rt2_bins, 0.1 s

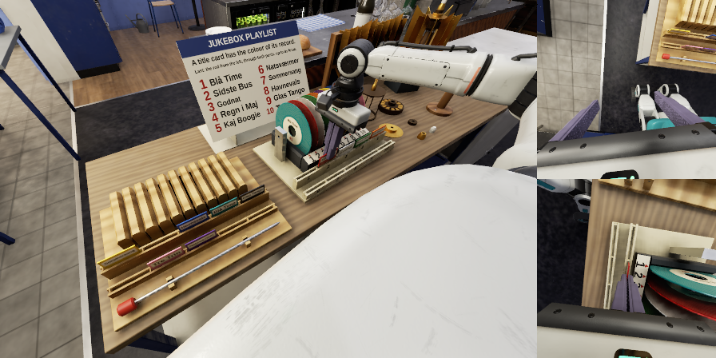R 378 -499 868, 0 0 -100, 100 -10 0, 2. L 270 280 1062, 0 0 -100, 12 -99 0, 128. Base. Head -41 49. Camera 129 -51 1300, 50 -43 -75, -65 -76 0

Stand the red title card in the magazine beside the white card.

0 128 128 125 128 128 128 255 128 128 128 128 128 128 0 128 128 128 128 128
